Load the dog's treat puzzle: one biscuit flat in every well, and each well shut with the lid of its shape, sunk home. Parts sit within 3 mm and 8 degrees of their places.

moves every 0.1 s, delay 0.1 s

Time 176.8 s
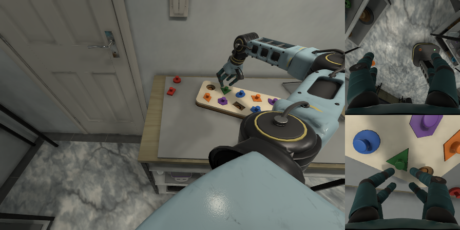C551 R567615401497598519401500484029t519477631i519522631m481522631r481478631e591551319 L367577217500600500572500569112t519566631i519434631m481434631r481566631e398546152 E457551

R433495530508500501500
R428497532509500501500
R427498532510501502500
R426498532510501502500e457509532
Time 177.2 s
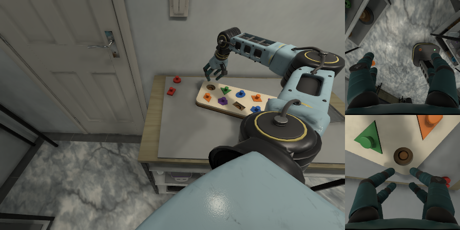C551 R550613408496597525401500485029t519477631i519522631m481522631r481478631e584553325 L367577217500600500572500569112t519566631i519434631m481434631r481566631e399546152 E457551

R426498532510501502500
R426498533510500501500
R427499533510500501500
R430502531510500501500
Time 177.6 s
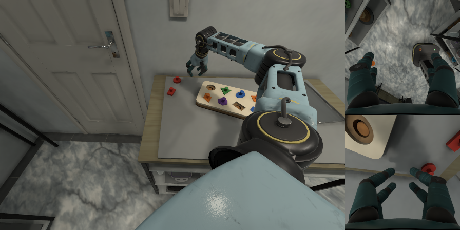C551 R528613419495594534401500485029t519477631i519522631m481522631r481478631e571556335 L367577217500600500572500569112t519566631i519434631m481434631r481566631e399546152 E457551

R442508525508500501500
R457512518507500501500
R475511510
R488507505
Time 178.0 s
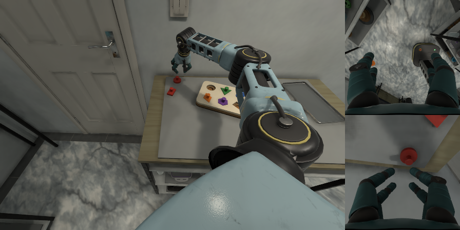C551 R508616428494591542401500485029t519477631i519522631m481522631r481478631e552560341 L367578217500600500572500569112t519566631i519434631m481434631r481566631e399546151 E457551

hold
hold
hold
hold
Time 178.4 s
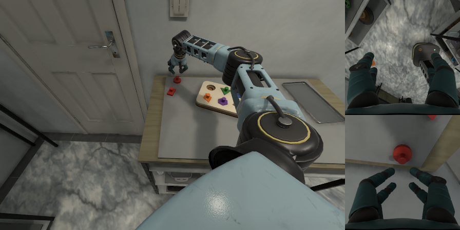C551 R505617429494590543401500485029t519477631i519522631m481522631r481478631e551560341 L367577217500600500572500569112t519566631i519434631m481434631r481566631e399547151 E457551

hold
R501510500
R501520500
R501527500
R501526500m500499500r500501500
